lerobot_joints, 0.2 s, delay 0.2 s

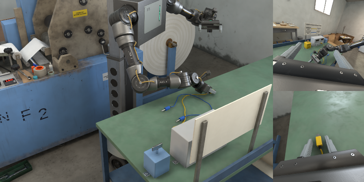R joints 31 21 -44 90 -43 -23 -139, 564 -15 18, 40 72 -57, 87 -49 0, 42. L joints 34 54 -29 133 -32 1 -107, 463 127 338, 36 -93 -7, -93 -36 -4, 110. Torso joints 758. Base. Camera 1000 -1526 912, -47 72 -51, 84 54 0
{"right_j1.pos": 31.3, "right_j2.pos": 21.2, "right_j3.pos": -44.2, "right_j4.pos": 90.3, "right_j5.pos": -43.2, "right_j6.pos": -23.3, "right_j7.pos": -139.1, "right_grip.pos": 38, "left_j1.pos": 33.5, "left_j2.pos": 53.7, "left_j3.pos": -28.9, "left_j4.pos": 133.5, "left_j5.pos": -32.5, "left_j6.pos": 1.2, "left_j7.pos": -107.0, "left_grip.pos": 100, "t1.pos": 757.9, "forward.pos": 0.0, "left.pos": 0.0, "turn_left.pos": 0.0}

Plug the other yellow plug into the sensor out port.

{"right_j1.pos": 31.4, "right_j2.pos": 21.1, "right_j3.pos": -44.3, "right_j4.pos": 90.4, "right_j5.pos": -43.2, "right_j6.pos": -23.4, "right_j7.pos": -139.0, "right_grip.pos": 2, "left_j1.pos": 33.5, "left_j2.pos": 53.7, "left_j3.pos": -28.9, "left_j4.pos": 133.5, "left_j5.pos": -32.5, "left_j6.pos": 1.2, "left_j7.pos": -107.0, "left_grip.pos": 100, "t1.pos": 757.9, "forward.pos": -0.1, "left.pos": 0.0, "turn_left.pos": 0.0}
